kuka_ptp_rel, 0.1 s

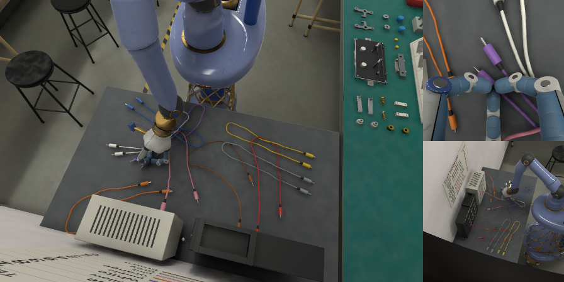R joints 18 49 17 128 45 -36 157, 511 -89 7, 45 -30 -84, -70 47 -54, 6, tips 0 -11 132, 9 5 133, -10 6 133. Torso joints 574. Base. Camera 727 165 809, -39 -7 -92, -22 98 2

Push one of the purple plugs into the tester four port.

PTP_REL {A1 0.65, A2 0.18, A3 0.72, A4 0.00, A5 0.27, A6 -0.41, A7 -0.64}
GRIP(2.3)
SET_thumb({thumb_x 0.0, thumb_y 1.4, thumb_z -0.2})
